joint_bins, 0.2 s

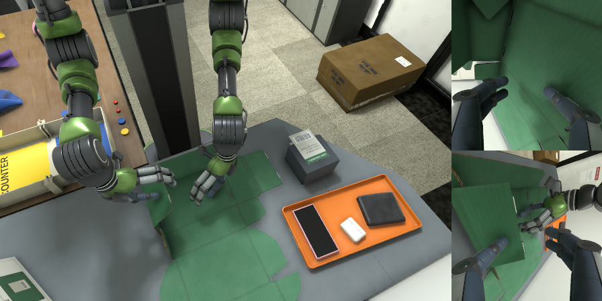R joints 0 6 93 7 -98 -88, 500 -105 155, 1 73 -68, 1 68 73, 61, tips 0 -40 145, 12 38 146, -12 38 146. L joints -19 4 76 3 -76 -43, 507 -2 41, 35 -61 -71, -33 63 -70, 56, tips 0 36 144, 12 -38 147, -12 -38 147. Torso joints 823. Base. Camera 861 -60 821, -52 18 -84, 34 94 0

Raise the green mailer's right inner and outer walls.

124 128 127 127 129 132 120 128 128 128 128 128 128 128 128 128 128 128 128 128 128 128 187 128 128 128 128 128 128 128 128 128 128 128 128 128
